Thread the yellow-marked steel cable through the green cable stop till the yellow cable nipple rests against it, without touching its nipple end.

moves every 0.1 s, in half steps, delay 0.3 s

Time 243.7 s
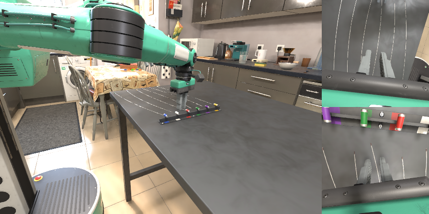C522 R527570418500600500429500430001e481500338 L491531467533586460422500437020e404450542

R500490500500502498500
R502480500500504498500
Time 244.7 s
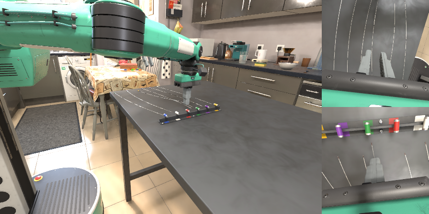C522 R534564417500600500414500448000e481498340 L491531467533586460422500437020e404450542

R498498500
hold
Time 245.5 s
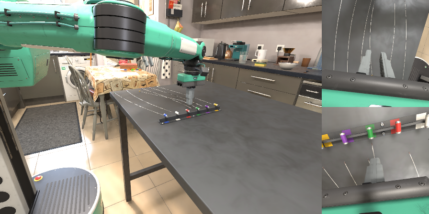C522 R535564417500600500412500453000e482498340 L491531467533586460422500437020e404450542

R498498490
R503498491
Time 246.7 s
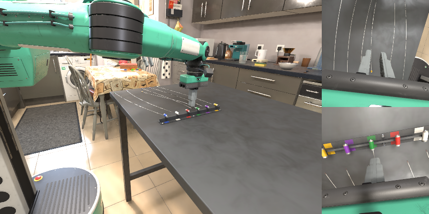C522 R538564411500600500413500451000e481498337 L491531467533586460422500437020e404450542

R502498489
R503498493
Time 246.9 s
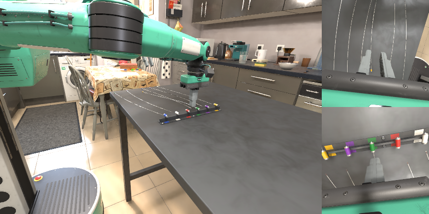C522 R538564410500600500413500451000e481498337 L491531467532586460422500437020e404450542

hold
R498498500
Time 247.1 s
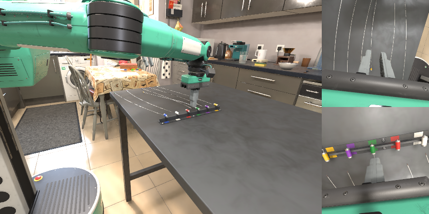C522 R539564409500600500413500451000e480498336 L491531467532586460422500437020e404450542

hold
hold
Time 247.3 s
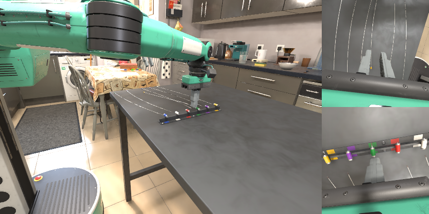C522 R539564408500600500413500451000e480498336 L491531467532586460422500437020e404450542

R496496501500500500522
hold
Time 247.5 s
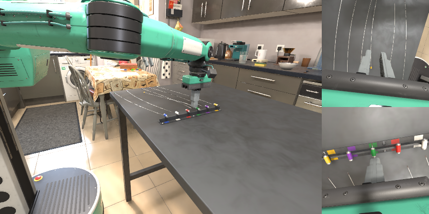C522 R539564408500600500413500451000e480498336 L491531467532586460422500437020e404450542

hold
R498498500
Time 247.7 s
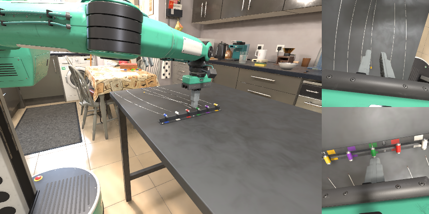C522 R539564408500600500413500451000e480498336 L491531467532586460422500437020e404450542

hold
hold
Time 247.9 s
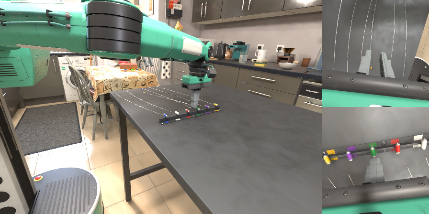C522 R539564408500600500413500451000e480498336 L491531467532586460422500437020e404450542

hold
hold
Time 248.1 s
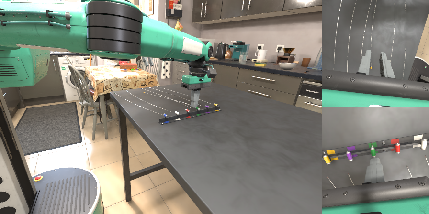C522 R539564408500600500413500451014e480498336 L491531467532586460422500437020e404450542

R500498498
R504498489
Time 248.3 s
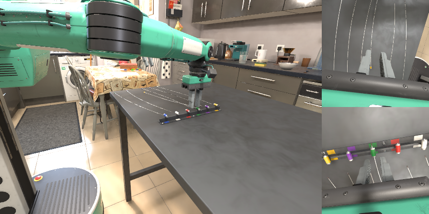C522 R539564408500600500413500451022e480498336 L491531467532586460422500437020e404450542

R508498478
R515498467500502500500
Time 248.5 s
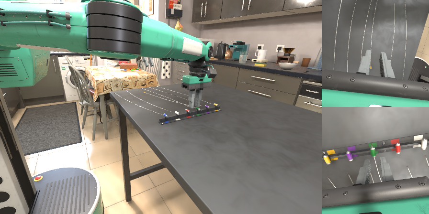C522 R539564408500600500413500451022e480498336 L491531467533586460422500437020e404450542

R518500462500504500500
R515500467
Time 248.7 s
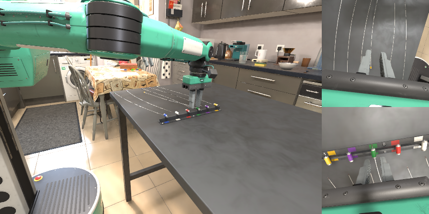C522 R540564407500600500413500451022e480498335 L491531467533586460422500437020e404450542

R510500476
hold
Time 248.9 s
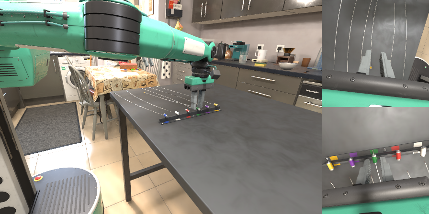C522 R543564401500600500412500452022e479498333 L491531467533586460422500437020e404450542

hold
R496496501500500498478
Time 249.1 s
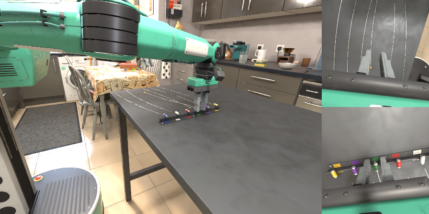C522 R544564399500600500412500453022e479498332 L491531467532586460422500437020e404450542

hold
hold
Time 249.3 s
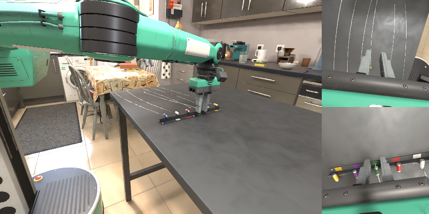C522 R545565398500600500412500453022e479498332 L491531467533586460422500437020e404450542

R498498500
hold
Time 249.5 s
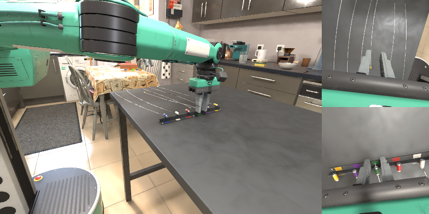C522 R545564398501600500412501453009e479498331 L491531467532586460422500437020e404450542

R501498494
R505498485
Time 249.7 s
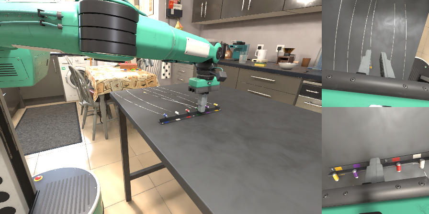C522 R545564398501600500412501453000e479498331 L491531467532586460422500437020e404450542

R513496469500502500500
R520496454500504500500
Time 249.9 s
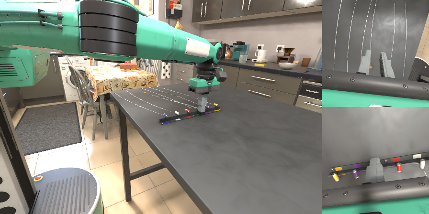C522 R545565398501600500412501453000e479498331 L491531467532586460422500437020e404450542

R526498437500506500500
R529498422500508500500
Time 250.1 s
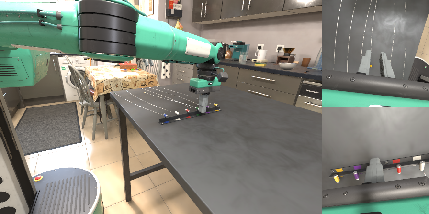C522 R546565396501600500412501453000e478498330 L491531467532586460422500437020e404450542

R533496407500508500500
R533496399500510500500e493496481
